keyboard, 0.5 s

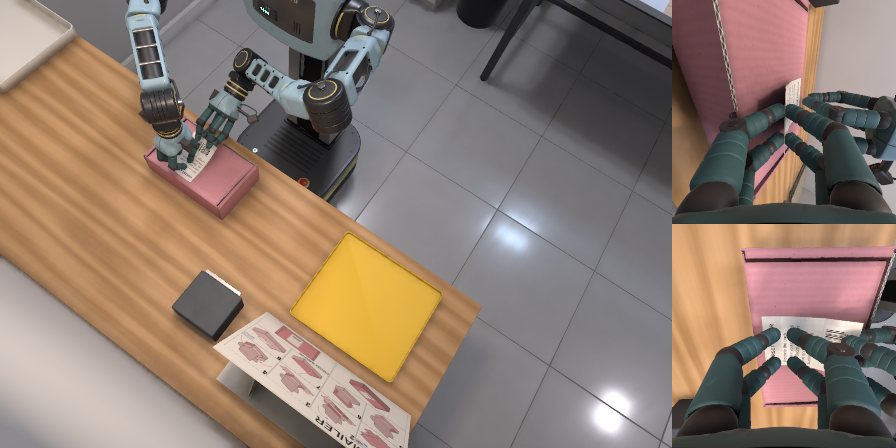R -278 1105 622, 0 100 1, 57 -1 82, 5, tips 19 -11 132, 19 11 131, -19 11 131, -19 -11 131. L -223 1114 683, -50 49 -71, -28 -87 -40, 0, tips 18 7 131, 19 -5 131, -19 -6 131, -19 7 131. Base. Camera 1215, 9 92 38, 99 -10 0

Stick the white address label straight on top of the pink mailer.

R> d3 f18 s1
